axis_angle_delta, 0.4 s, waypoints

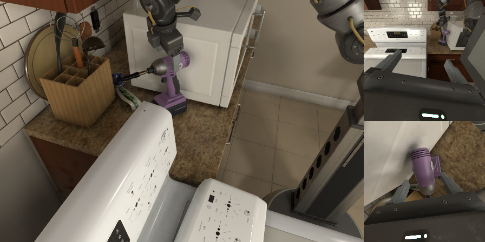R 127 -737 223, -35 -5 -94, 58 77 -26, 80. L 380 69 362, 3 -98 -18, -97 1 -23, 110. Camera 771 -491 621, -69 -21 -69, -32 95 3

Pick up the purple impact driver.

right position: -1.3 -0.2 -3.3; rotation: 0.71 -0.21 -0.67 0.1; gripper: 7.2
left position: 0.0 0.0 0.0
